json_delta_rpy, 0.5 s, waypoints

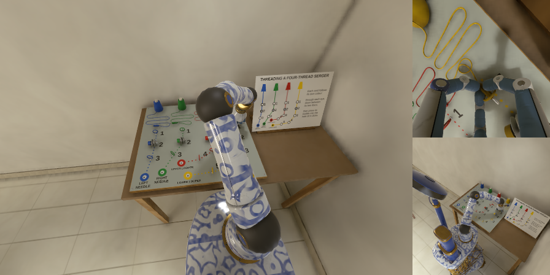R 607 -84 795, 28 7 -96, -93 -23 -29, 9, tips 0 -12 131, 11 5 132, -12 4 132. Base. Head -7 51. Camera 16 143 1429, 62 -7 -78, -11 -99 0

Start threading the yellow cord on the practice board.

{"arm": {"position": {"x": 2.4, "y": 0.0, "z": -5.3}, "rotation": {"roll": 0.0, "pitch": 0.1, "yaw": 0.0}, "grip": 0.05, "thumb": {"thumb_x": 0.0, "thumb_y": 0.1, "thumb_z": 0.0}, "index": {"index_x": -1.4, "index_y": -0.3, "index_z": -0.8}, "middle": {"middle_x": 3.3, "middle_y": 1.8, "middle_z": -1.0}}, "base": {"forward": -0.1, "left": -0.1, "turn_left": 0.0}}
